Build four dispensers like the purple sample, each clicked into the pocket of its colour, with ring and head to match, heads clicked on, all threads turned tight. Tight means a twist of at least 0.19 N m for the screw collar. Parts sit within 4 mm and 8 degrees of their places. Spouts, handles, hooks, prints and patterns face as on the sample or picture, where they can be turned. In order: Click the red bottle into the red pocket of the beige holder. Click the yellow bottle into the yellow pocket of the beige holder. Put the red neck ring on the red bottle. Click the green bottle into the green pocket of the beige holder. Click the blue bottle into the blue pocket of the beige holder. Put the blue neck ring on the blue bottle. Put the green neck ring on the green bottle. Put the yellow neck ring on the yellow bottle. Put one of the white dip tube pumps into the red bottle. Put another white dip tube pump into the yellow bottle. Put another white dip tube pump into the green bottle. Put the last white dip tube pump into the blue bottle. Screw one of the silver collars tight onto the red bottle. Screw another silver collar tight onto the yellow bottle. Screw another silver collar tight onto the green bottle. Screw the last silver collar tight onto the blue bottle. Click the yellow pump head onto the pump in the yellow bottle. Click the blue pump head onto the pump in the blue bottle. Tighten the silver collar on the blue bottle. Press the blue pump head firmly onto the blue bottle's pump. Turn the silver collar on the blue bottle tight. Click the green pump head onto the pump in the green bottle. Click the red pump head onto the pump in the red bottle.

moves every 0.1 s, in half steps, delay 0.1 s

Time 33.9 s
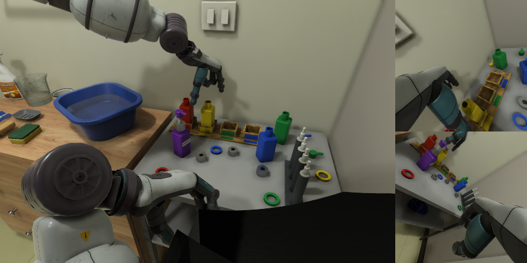C534 R496601312534592483568488573050t522523654i530593655m506593654e486626220 L508589437501600501426501433085t522514652i522371653m509446593e389489383

L476462463502498499500t500487501i500513501
L460458439500496500500t500487500i500512500e436482482
L450456422500494500500t500490500i500511500e423484477
L443464412499494498500t500490500i500511500e418484472
L440474407500494500500t500491499i500511494e422486471
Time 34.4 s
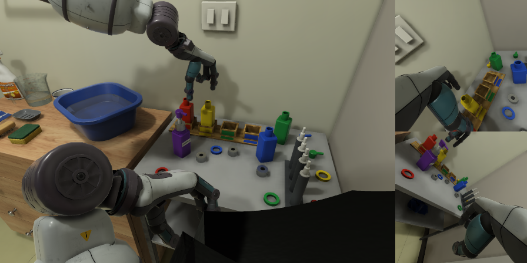C534 R496601312534592483568488573050t522523654i530593655m506593654e486626220 L501580426501600501428502430059t522497653i522389654m509446593e377484379

L440474407500494500500t500490493i501511488e424492470
L441486404498492501500t501489487i502510484e430502469
L439494405498492501500t502490483i501503492e430506469
L439506405498492501500t502495489i502503492e433514470
L440516407498492501500t501496492i500501498e438520472
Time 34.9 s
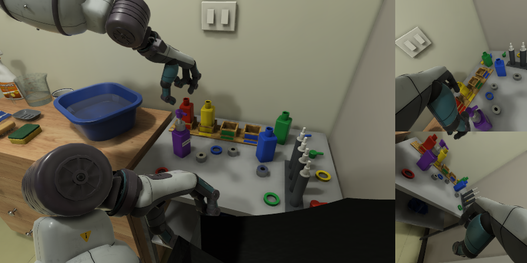C534 R496601312534592483568488573050t522523654i530593655m506593654e486626220 L486575402502600502433503426034t523480641i524406640m509446593e357484371

L444542414498492501500i501503496e453532480
L451560424500492500500t501498497i500501498e464542484
L462586438498494501500e483546497
L473596457500494500500e509532509
L485610474498494501500t499500500e533518524
